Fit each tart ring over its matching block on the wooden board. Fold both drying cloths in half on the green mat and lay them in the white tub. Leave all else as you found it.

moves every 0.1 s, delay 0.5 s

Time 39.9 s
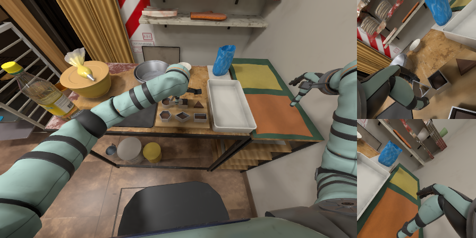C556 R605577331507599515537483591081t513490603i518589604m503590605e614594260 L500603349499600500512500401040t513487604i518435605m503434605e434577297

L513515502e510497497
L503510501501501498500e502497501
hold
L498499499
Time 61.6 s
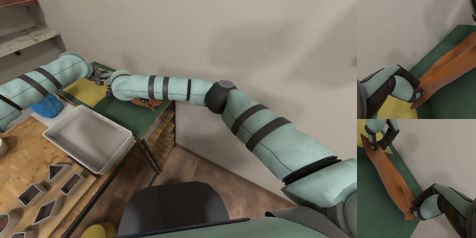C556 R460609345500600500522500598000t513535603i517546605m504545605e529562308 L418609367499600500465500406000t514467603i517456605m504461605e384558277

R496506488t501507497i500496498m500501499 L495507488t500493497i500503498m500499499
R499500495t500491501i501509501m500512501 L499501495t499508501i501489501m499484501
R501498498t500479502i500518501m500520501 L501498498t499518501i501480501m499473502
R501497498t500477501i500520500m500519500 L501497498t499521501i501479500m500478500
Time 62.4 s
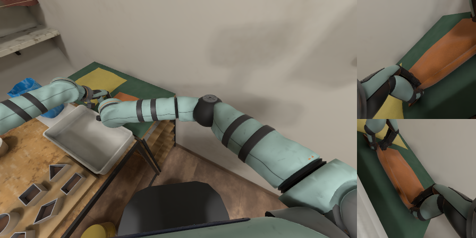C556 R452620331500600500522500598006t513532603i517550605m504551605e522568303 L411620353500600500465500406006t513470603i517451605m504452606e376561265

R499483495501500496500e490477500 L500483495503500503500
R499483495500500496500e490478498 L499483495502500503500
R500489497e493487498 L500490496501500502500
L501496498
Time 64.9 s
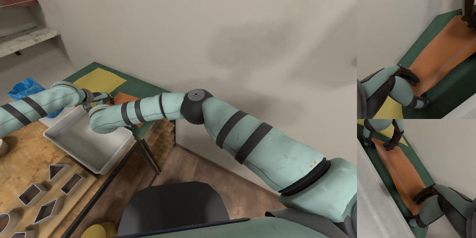C556 R450622328507600501527497596040t513513605i518566606m504566605e513560300 L410622352495600505460502408040t513487604i518434606m503434605e375562263

R501500499t501516496i500489497m500495498 Lt501488497i500511497m500504498
Rt502525491i499482494m500492497 Lt502476492i499518494m500508497
Rt503529486i499478492m500489496 Lt503470487i499522492m501512496
Rt502520489 Lt503479490
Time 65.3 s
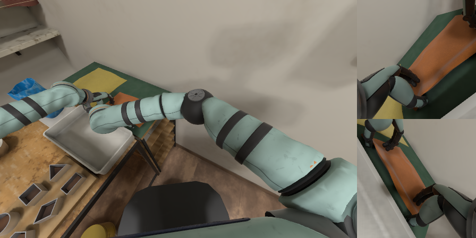C556 R450622328507600501527497596027t513520605i518560606m504558606e513560300 L410622352496600505460503408028t513480604i518438606m503441605e375562263

Rt502517491i500487495m500493498 Lt502483492i500513495m500506498
Rt502516492
Lt502485493i500513495m500504499
Rt501512495i499489496m500495499 Lt501490496i500511497m500503500
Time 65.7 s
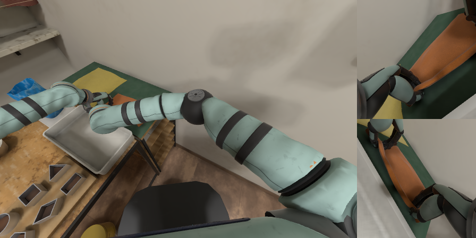C556 R450622327507600501527497596001t514537601i517548603m504553604e513560299 L410622352496600505460502408002t514464601i517451603m503448603e375562263

Rt500506498i499493498m500497500 Lt501494498i500508498m500502500
Rt500502500i499495499m500498500 Lt500498500i500505499m500501501
Rt501508497i500492497m500496499 Lt501492497i500509497m500503499
R501498499t501510497i500491497 L501498499t501490496i500510497
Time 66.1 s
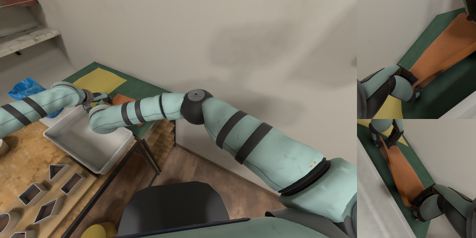C556 R450622328507600501527497596000t514538600i518548604m504550603e513560300 L410622352495600504460502408000t514462601i517451603m503452602e375562263

Rt501510496 Lm500504499
Rt501510496i499490497m500496499 L501498499
Rt501511495i499490496 Lt501489495
Lt501488495i499510496
R502496499i499489496m501495498 L501496499m500503498
R502492499 L501492499
R501489499t501512495 L502489499
R501489499 L502488499i500511496
R501491499 L501491499
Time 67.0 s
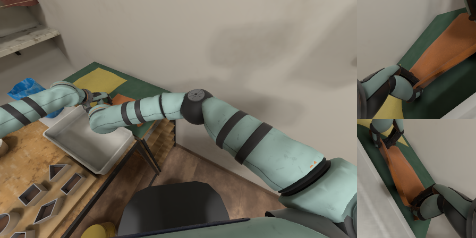C556 R449622327507600501527497596000t514537602i518548605m503548604e513560299 L410622352495600504460502408000t514464602i517453605m503454604e375561263

hold
hold
L501498499m501503499
Re500505499
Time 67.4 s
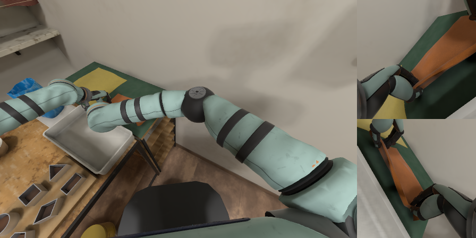C556 R450619327507600501527497596000t514537602i518548605m504548604e514558300 L410619352495600505460502408000t513464602i517452605m503454604e374560263

Re502512499
Re502515498 Lm500504499
R501492499500497502500 L500492499t501487495
R500484500500493504500e509488508 L499484499500500499500
R499476500501489505500e512477512 L498475498499499499500
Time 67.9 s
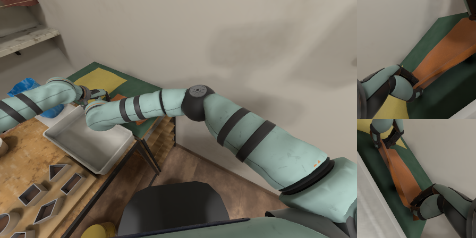C556 R450617327507600501527497596000t514537602i518548605m504548604e514558300 L410618352495600504460502408000t513464602i517453605m504454604e374559263

R498468501500486507500e518478514 L496468498498498499500i500512495m500504498
R497465501499484508500 L495465498498498498500t501487494
R496465500499484507500 L494464496498498498500
R493468493499484507500 L491468489498498498500
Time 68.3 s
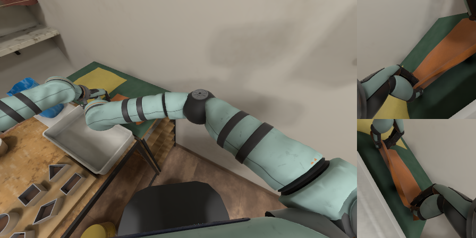C556 R449615327505600501524498597000t514537602i518548605m504548604e517559302 L410615352496600504460502408000t513464602i517453605m504455604e374558262

R490472484499485507500 L488473482
R487481476499489506500 L485480475
R485490470499492504500 L484489469
R484499469499494503500 L484499469
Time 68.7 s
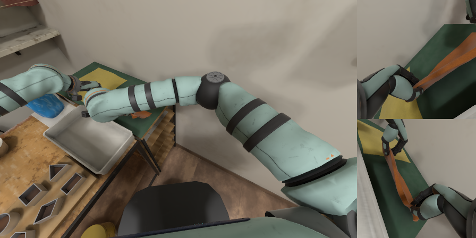C556 R448604328495600501505499600000t514537602i518548605m504548604e523552307 L408604352498600502462501407000t514464603i517452605m503455604e373552261

R485507471499495502500 L485507471499500499500
R488514475499497502500 L487514474
R490518478499498502500 L489519477499500500500
R491521479 L490521479
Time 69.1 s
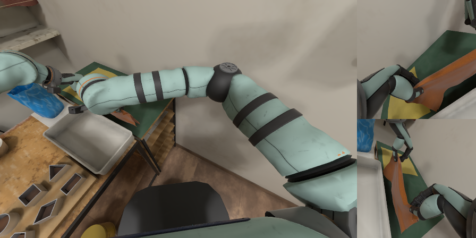C556 R442593322486599498483499599000t514537602i518548605m504548604e527549309 L402593344499600501464501407000t514464603i517452605m503455604e369545253

R491521479500499501500e487519490 L491521479
R491521478500498501500e488521489 L490521478
R490521478500498501500 L490521479
R490521479 L490521479
